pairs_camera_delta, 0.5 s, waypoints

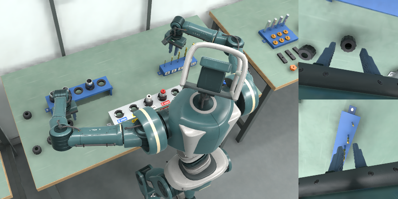R 133 -265 1852, -5 57 82, -83 -48 28, 23. L -408 103 1671, -6 56 82, 90 -33 29, 58. Base. Camera 2307, 6 -57 -82

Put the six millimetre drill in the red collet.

R: position x=-1 y=+8 z=+11 rotation rx=+0.5 ry=+0.2 rz=+0.4 | L: position x=+0 y=+0 z=+0 | base forward=+0 left=+0 turn_left=+0.0
